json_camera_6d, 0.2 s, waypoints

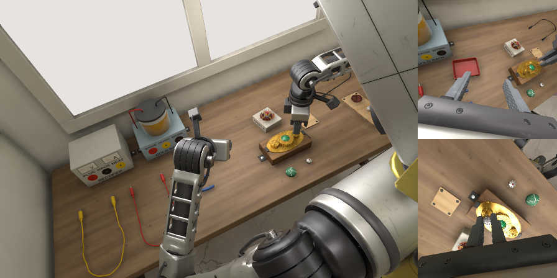R 280 -36 827, 16 62 77, -23 78 -58, 15. L 19 14 720, 26 -10 96, 97 5 -25, 66. Base. Camera 737, -16 -62 -77
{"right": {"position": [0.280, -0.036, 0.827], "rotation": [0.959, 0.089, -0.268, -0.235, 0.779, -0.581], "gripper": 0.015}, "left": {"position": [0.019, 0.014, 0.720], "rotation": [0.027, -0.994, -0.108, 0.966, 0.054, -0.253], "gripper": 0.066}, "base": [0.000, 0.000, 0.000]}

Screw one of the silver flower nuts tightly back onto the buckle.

{"right": {"position": [0.280, -0.036, 0.827], "rotation": [0.958, 0.090, -0.272, -0.238, 0.778, -0.582], "gripper": 0.000}, "left": {"position": [0.019, 0.014, 0.720], "rotation": [0.027, -0.994, -0.108, 0.966, 0.054, -0.253], "gripper": 0.066}, "base": [0.000, 0.000, 0.000]}
